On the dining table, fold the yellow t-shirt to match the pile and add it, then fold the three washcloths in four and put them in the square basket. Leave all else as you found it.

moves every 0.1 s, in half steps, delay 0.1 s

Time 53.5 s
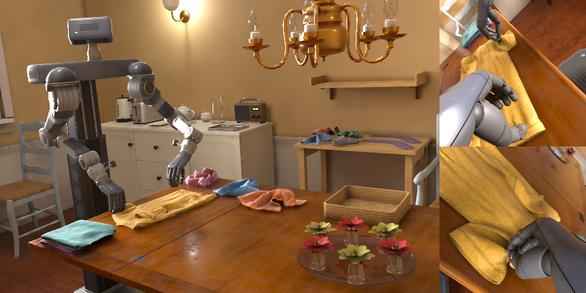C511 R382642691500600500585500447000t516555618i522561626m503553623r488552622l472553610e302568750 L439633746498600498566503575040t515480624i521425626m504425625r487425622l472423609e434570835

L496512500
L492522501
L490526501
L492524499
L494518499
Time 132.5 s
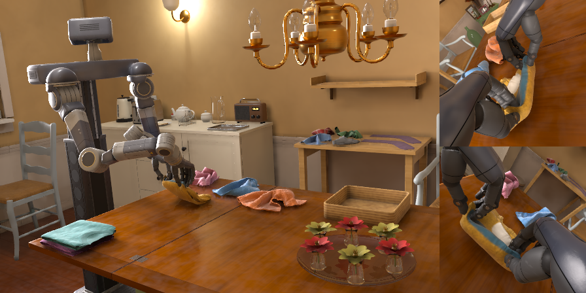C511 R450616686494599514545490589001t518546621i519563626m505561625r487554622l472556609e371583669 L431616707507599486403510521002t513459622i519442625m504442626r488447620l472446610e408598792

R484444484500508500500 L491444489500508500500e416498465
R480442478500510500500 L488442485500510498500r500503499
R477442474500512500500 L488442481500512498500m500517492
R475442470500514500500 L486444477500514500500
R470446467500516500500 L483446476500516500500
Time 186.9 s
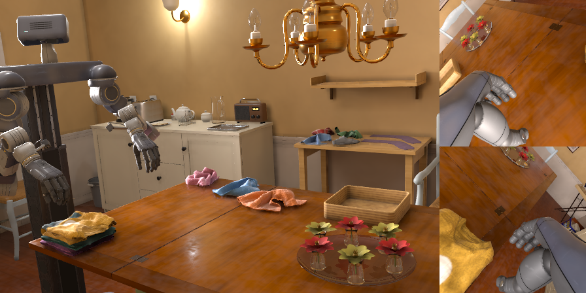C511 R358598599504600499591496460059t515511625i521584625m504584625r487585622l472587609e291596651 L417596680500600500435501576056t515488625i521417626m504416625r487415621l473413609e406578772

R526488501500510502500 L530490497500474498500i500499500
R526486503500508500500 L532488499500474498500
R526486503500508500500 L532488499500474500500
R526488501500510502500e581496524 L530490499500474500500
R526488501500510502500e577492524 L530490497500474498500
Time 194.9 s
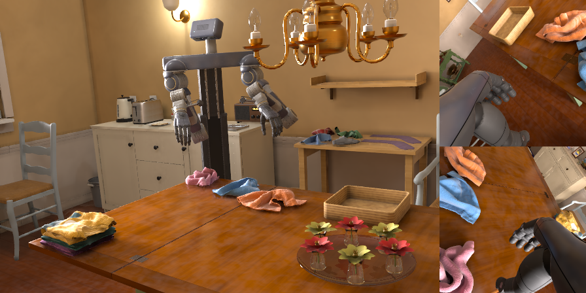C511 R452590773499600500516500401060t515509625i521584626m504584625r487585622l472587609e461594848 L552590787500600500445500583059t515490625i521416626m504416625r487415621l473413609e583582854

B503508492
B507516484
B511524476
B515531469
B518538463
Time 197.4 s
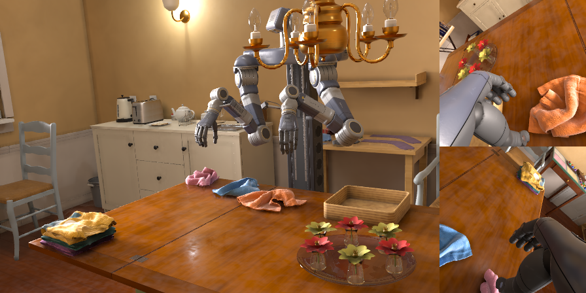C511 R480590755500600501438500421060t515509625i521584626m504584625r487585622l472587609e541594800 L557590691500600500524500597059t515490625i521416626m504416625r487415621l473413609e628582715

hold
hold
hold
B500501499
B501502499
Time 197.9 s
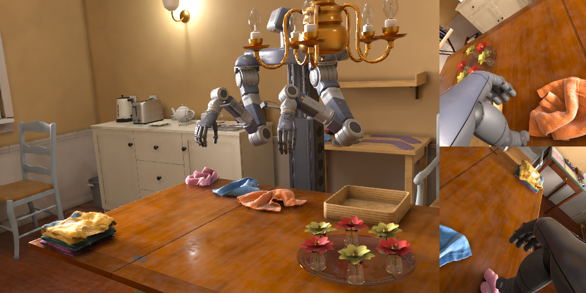C511 R480590756500600500437500422060t515509625i521584626m504584625r487585622l472587609e542594798 L556589690500600500525500597059t515490625i521416626m504416625r487415621l473413609e628582711

B502503500
B503503500
B503504500
B503505500
B504506500
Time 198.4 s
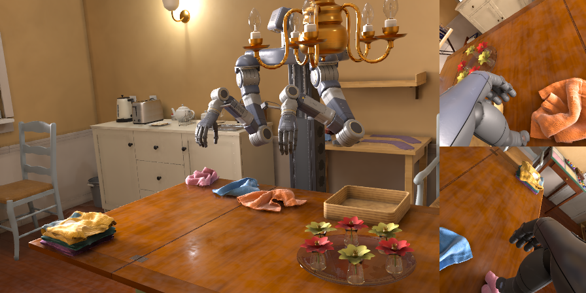C511 R480590753500600500437500422060t515509625i521584626m504584625r487585622l472587609e542594797 L557590688500600500525500597059t515490625i521416626m504416625r487415621l473413609e628582710

B505507500
B505507501
B505508501
B506508500
B506508500
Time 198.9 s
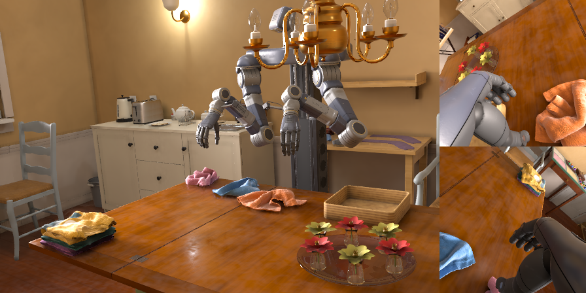C511 R482590749500600500437500422060t515509625i521584626m504584625r487585622l472587609e544594792 L558590683500600500525500597059t515490625i521416626m504416625r487415621l473413609e630582705

B506508500
B505509500
B506509500
B506508500
B505507500
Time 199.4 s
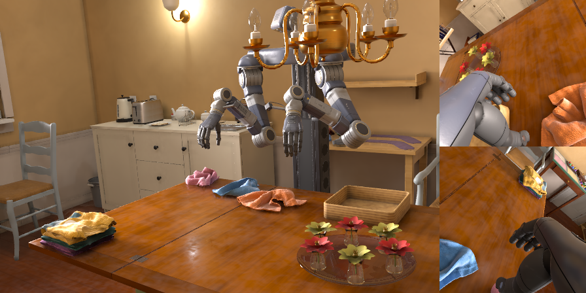C511 R484590743500600500437500422060t515509625i521584626m504584625r487585622l472587609e545594787 L560590678500600500525500597059t515490625i521416626m504416625r487415621l473413609e632582700

B505507500
B505507500
B504506500
B503505500
B503505500
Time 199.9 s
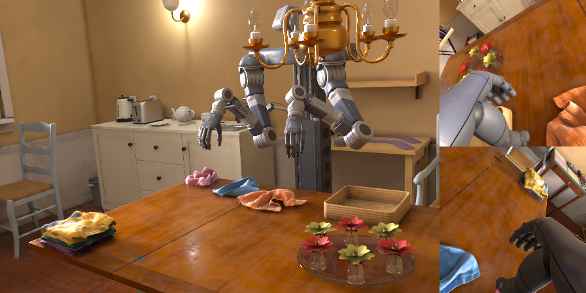C511 R485590739500600500437500422060t515509625i521584626m504584625r487585622l472587609e547594782 L561590674500600500525500597059t515490625i521416626m504416625r487415621l473413609e633582695

B503504500
B502503500
hold
hold
hold
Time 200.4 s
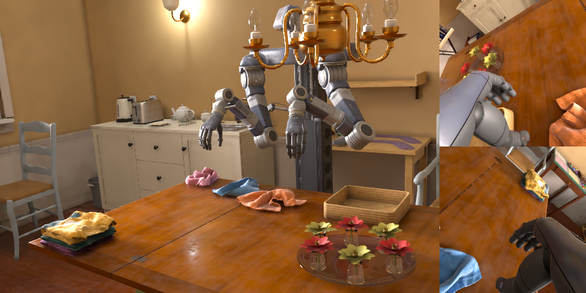C511 R485590737500600500437500422060t515509625i521584626m504584625r487585622l472587609e547594780 L562590672500600500525500597059t515490625i521416626m504416625r487415621l473413609e633582693

hold
hold
hold
hold
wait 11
R516504480500486500500t500504500i500497500m500496500r500496500l500495500 L505504506500504500500t500496500i500504500m500504500r500504500l500505500
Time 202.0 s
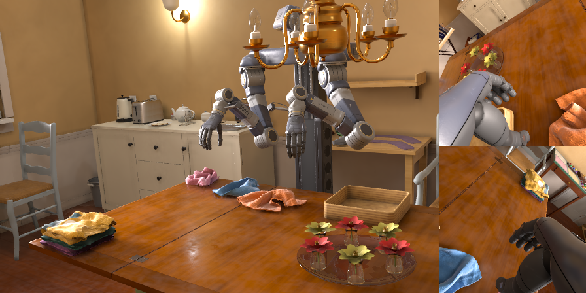C511 R485590737500600500437500422060t515509625i521584626m504584625r487585622l472587609e547594780 L562590672500600500525500597059t515490625i521416626m504416625r487415621l473413609e633582693

R532508456500472500500t500510500i500490500m500495500r500495500 L507510509500508500500t500490500i500510500m500505500r500505500l500506500
R537508448498466500500t500505500m500495500r500495500l500495500 L509514509500508500500t500495500i500505500m500505500r500505500l500505500
R537508448498466500500t500504500i500495500m500495500r500495500l500495500 L509514509498508500500t500496500i500505500m500505500r500505500l500505500
R537510448498466500500t500503500i500498500m500495500r500495500 L507512511498508500500t500497500i500503500m500505500r500505500
R535510448498466500500t500505499i500496499m500499499r500496500l500497500 L507512511500508500500t500496499m500501500r500504500
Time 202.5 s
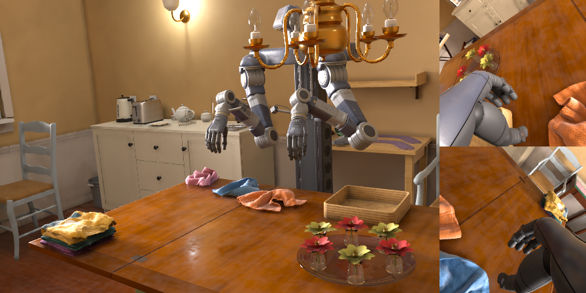C511 R494592725500600500460500408045t515516625i521575626m504578625r487578622l472579609e548594780 L564593674500600499531500595045t515483625i521423626m504423625r488422621l473421609e638584697

R535508448498466500500t501517497i500490498m500496499 L507512509500508502500t501481496i500511498m500504499
R535508448498466500500t500503500i500498500m500498500e507488475 L507512511500508500500t500496499i500503499m500501500
R535510450498468498500t499497501i500503501 L507512511500508500500t500504501i500498500
R535510450498468498500i500506501 L507512509500510500500
R535508450500466500500 L509512509500508500500
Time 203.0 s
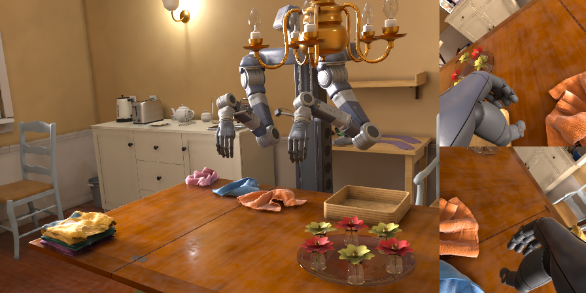C511 R504595710500600499492499400036t515522624i521572626m504574625r487575622l472577609e549591775 L565597676500600499539501592036t515478624i521428625m504425625r488425621l473423609e643585703

R535508448498466500500t500498500 L509514511498508500500
R535508448498468500500 L507514511498508500500
R535508450498468500500 L507512511500508500500
R535508450498466500500 L507512509500508502500
R535510450498466500500 L507512509500508502500
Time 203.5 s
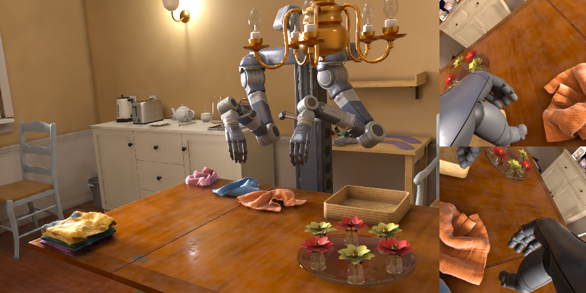C511 R513598695500600499524499403040t515519625i521574626m504574625r487575622l472577609e548588767 L568601678500600499546501589040t515481625i521426625m504425625r488425621l473423609e650585708

R535510450498468500500e500476464 L507512511500508500500
R533508450498468498500 L507512511500510500500
R535508450498466498500 L507512509500510500500
R535508450498466500500 L507512511500508500500
R535508450498468500500 L507512511498508500500
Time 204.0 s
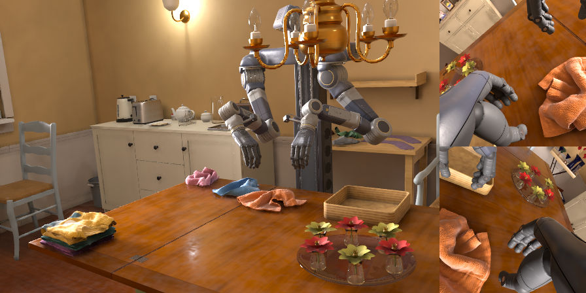C511 R523601680502600498554498416040t515519625i521574626m504574625r487575622l472577609e547582758 L569604680499600499553501585040t515481625i521426625m504425625r488425621l473423609e657582711

R533512452498468500500 L507512511498508500500
R529524467498474500500 L507512511500508500500e524480498
R522538484500480500500 L507512511500508500500e525474491
R519546490500484500500 L507512511500508500500e527472489
R521546490498484498500 L507512509500508500500e525472489
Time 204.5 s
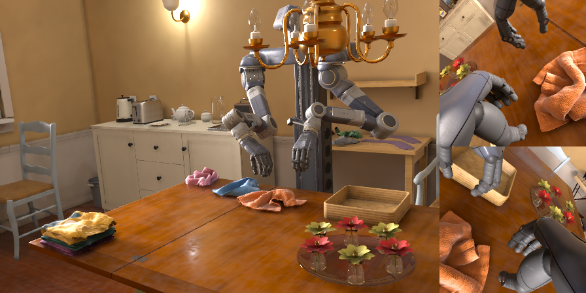C511 R531608670502600499573498432040t515519625i521574626m504574625r487575622l472577609e544576751 L572608683499600498560502580040t515481625i521426625m504425625r488425621l473423609e664577711

R523546490498484498500 L507514509500508500500e523472488
R521546490498484500500 L507514511500508500500e525472487
R519546488498484500500 L507512511500508500500e521472486
R519542490500484500500 L507510509498508500500e517472488
R512524497 L505506508e511482493
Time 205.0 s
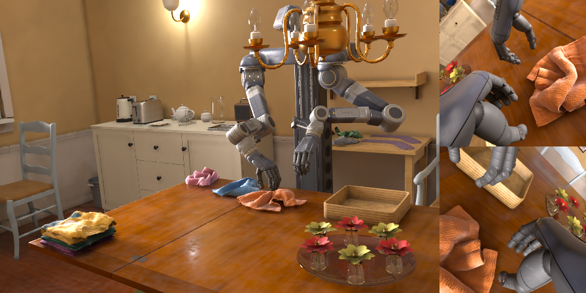C511 R537622666502600499583497445040t515519625i521574626m504574625r487575622l472577609e542574749 L574612685499600498566502575040t515481625i521426625m504425625r488425621l473423609e670569708

L502502504500502500500e504494498
R500500504498500500500
hold
R500498502
hold
hold
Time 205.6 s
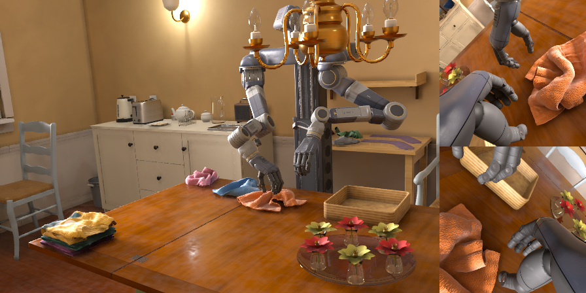C511 R539624666502600498585497447040t515519625i521574626m504574625r487575622l472577609e541573748 L574613685498600498567503574040t515481625i521426625m504425625r488425621l473423609e672567707

hold
R498496502
hold
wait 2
R500518504
R500538504
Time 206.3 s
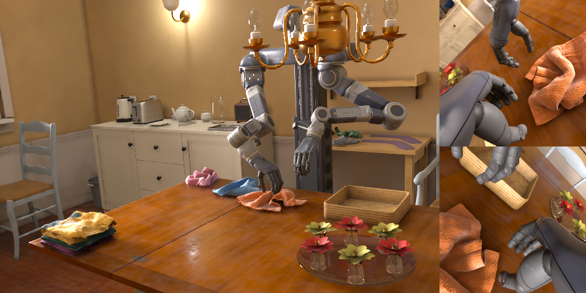C511 R538624666502600498585497447040t515519625i521574626m504574625r487575622l472577609e541573748 L574613685498600498567503574040t515481625i521426625m504425625r488425621l473423609e672567707

R503548506
R502546504
R502544504
R500540504
R500528504
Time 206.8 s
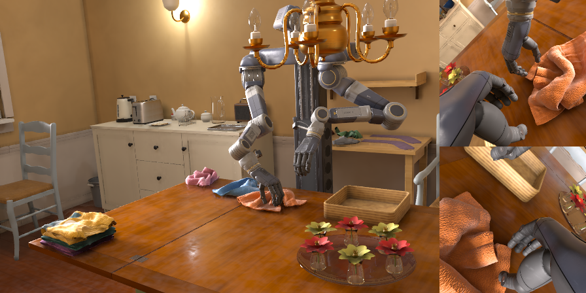C511 R539637666502600499585497447040t515519625i521574626m504574625r487575622l472577609e539574749 L574613685498600498567503574040t515481625i521426625m504425625r488425621l473423609e672567707

R500516502
R500508502
R500508502
R500508502
R500508502
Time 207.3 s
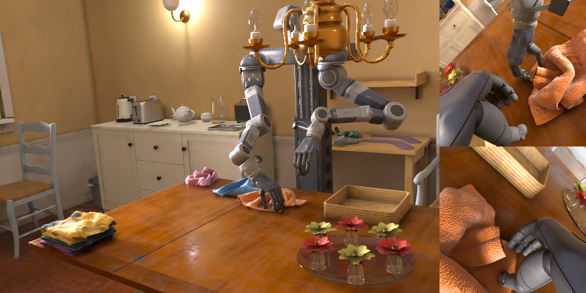C511 R539641666502600498585497447040t515519625i521574626m504574625r487575622l472577609e537574748 L574613685498600498567503574040t515481625i521426625m504425625r488425621l473423609e672567707

R500508504
L498500502
Rt500505499i500497499m500499500r500493500l500493500
Rt500515497i500492498m500497499
Rt501524495i500488498m500494499
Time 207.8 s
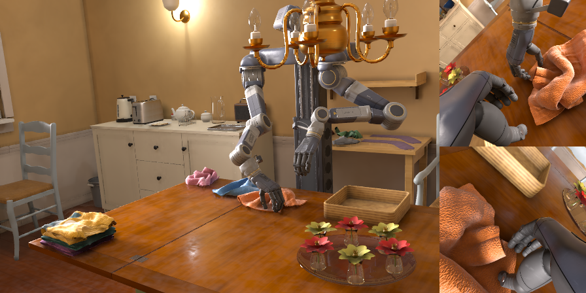C511 R539641666502600498585498447038t516520624i521573625m504573625r487572622l472573609e537573748 L574613685498600498567503574040t515481625i521426625m504425625r488425621l473423609e671567707

R501506506t502523494i500488498m500494499 L500498502
Rt501512497i500493499m500495499r500497500l500497500
Rt500500501m500497500r500495500l500495500
Rt499494503i500499501r500495500l500495500
Rt500494503i500500501r500497500
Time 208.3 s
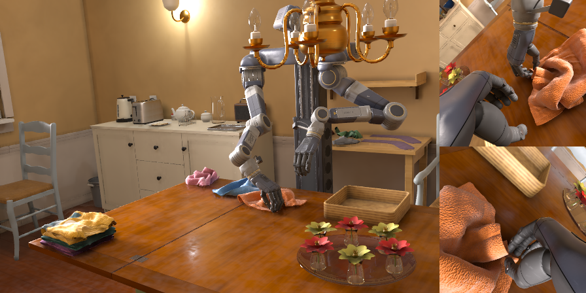C511 R539642666502600498585497447010t516540621i521563624m504566624r487565622l472567609e537573748 L574613685498600498567503574040t515481625i521426625m504425625r488425621l473423609e672567707

Rt500491502i500503501m500502501r500502500l500502500
Rt499488502i500507501m500504501r500506500l500506500
Rt499487502i500508501m500505501r500507500l501507500
Rt499488502i500507501
Rt500490502i500505501m499503501
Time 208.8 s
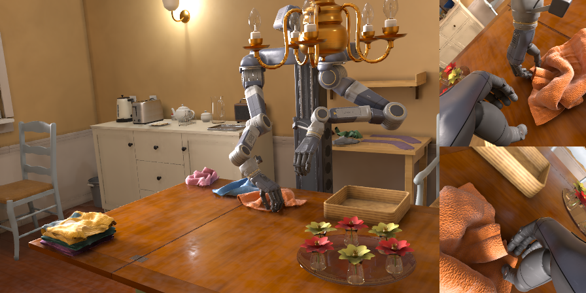C511 R539642666502600498585497447025t515529623i521568625m504569625r487569622l472571609e537573748 L574612685498600498567503574040t515481625i521426625m504425625r488425621l473423609e672567707

Rt500493502i500502501m499500501r500499500l500499500
R499506506t500502500i500498500r500495500l500495500
Rt501511498i500494499m500497499
Rt502518495i500490497m501496498r500496500l500496500
Rt501513497i500493498m501497499r500498500
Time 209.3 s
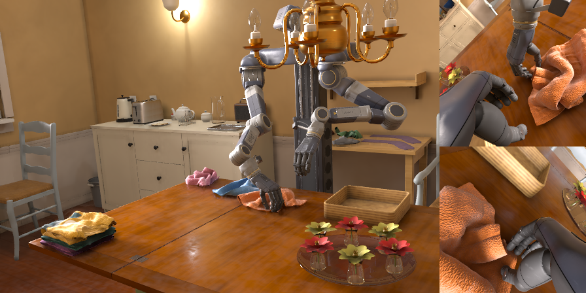C511 R538642666502600498585497447022t515531623i521567625m504569625r487566622l473568609e537573748 L574613685498600498567503574040t515481625i521426625m504425625r488425621l473423609e672567707

Rt501514496i500492498m500496499r500498500l500498500
R501502506m500497500
Rt502517493i499489497m500494499r500498500l500498500
R499502506t502514494m500494499r500497500l500497500
Ri500489497r500497500l500497500
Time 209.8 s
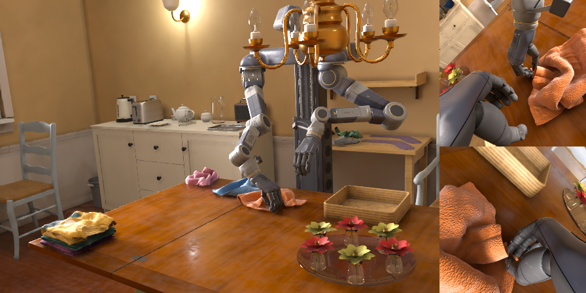C511 R539642666502600498585497447001t516545620i520561624m504562623r487563622l473565609e537573748 L574613685498600498567503574040t515481625i521426625m504425625r488425621l473423609e672567707

Ri500489497m500496499r500497500l500497500
Rt502516492i500486496m500496499r500497500l500497500
Rt504527484i499480492m500493498
R499502506t504529482i499478491m500492497r500498500l500498500
Rt504529481m501492497r500498500l500498500
Rt504529481i497477490m501492497r500498500l500498500
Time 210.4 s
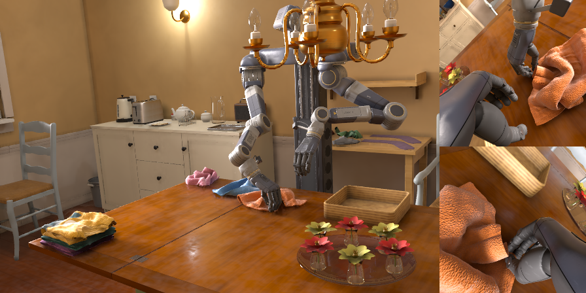C511 R538642666502600498585497447000t517547620i523560624m504558623r487559622l472560609e536573748 L574613685498600498567503574040t515481625i521426625m504425625r488425621l473423609e672567707

Rr500498500l500498500
Rt503529481m500491497r500498500l500498500
Ri493478491r500498500
Rt503530481
R499504506i495477490r500499500l500499500
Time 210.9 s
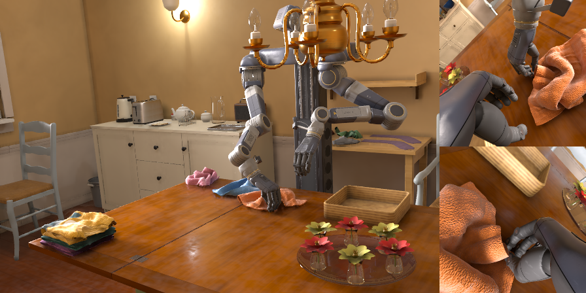C511 R538642666503600498585497447000t517548620i525559624m504556623r487555622l472557609e536573748 L574613685498600498567503574040t515481625i521426625m504425625r488425621l473423609e672567707

Ri500474488m501491496r500499500l500498500
Rt506530480i501473488r500498500
hold
hold
hold
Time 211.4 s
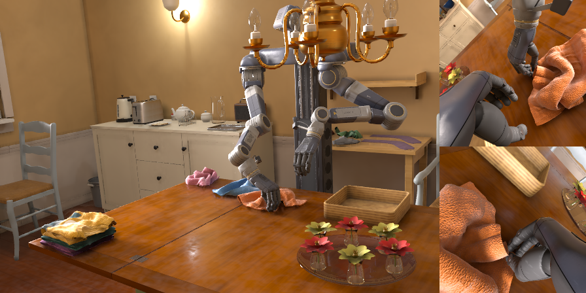C511 R538642666503600498585497447000t517549620i522560625m503556624r487553622l472555609e536574748 L574613685498600498567503574040t515481625i521426625m504425625r488425621l473423609e672567707

R498490500 L496504500e497498492
R496474496 L494510497e496492484
R493464491m502490496 L494512497e496490480
R493466491500502500500t505531480 L494512497e494492481
R491472489500512500500l500499500 L494510497e495498486
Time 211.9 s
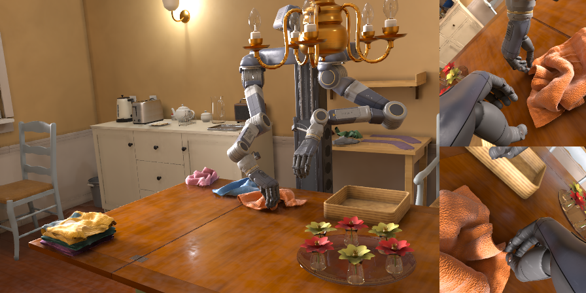C511 R537636665502600498585497447000t517549620i522560626m504556624r487553622l472555609e536572747 L573615684498600498567502574040t515481625i521426625m504425625r488425621l473423609e671565704

R489478489502520500500t504531479i497473488r500499500 L494510497
R489482489502524502500t504531479 L494512497
R487484489500526502500m500489495 L494512497
R487484489500528500500i496472487 L494512499
R489484489500528500500t504532478 L494510497
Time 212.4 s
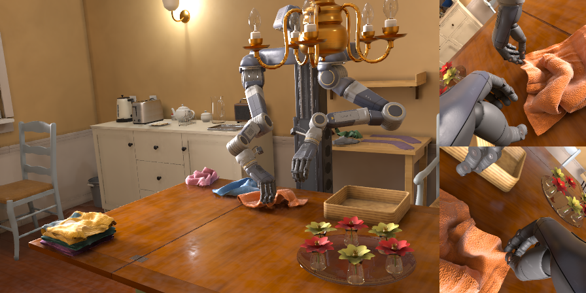C511 R533631661501600499572498430000t518549621i523560626m504556625r487552622l472554609e538573748 L571618682498600498567502574040t515481625i521426625m504425625r488425621l473423609e669566703

R489484487500526502500l500499500 L494510497
R487484487500526502500e514498499 L494512497
R487482489500526502500 L494512497
R489482489500526500500 L494512497
R489484489500526500500 L494510497
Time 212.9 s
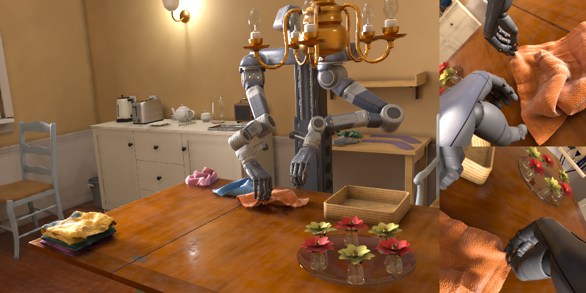C511 R530627657500600500552499414000t517549621i522560626m504556624r487552622l472553609e542574749 L569622681498600498567502574040t515481625i521426625m504425625r488425621l473423609e667568702

R489484489500524502500 L494510497
R491490495500516502500
R498496500
hold
hold
L500500502
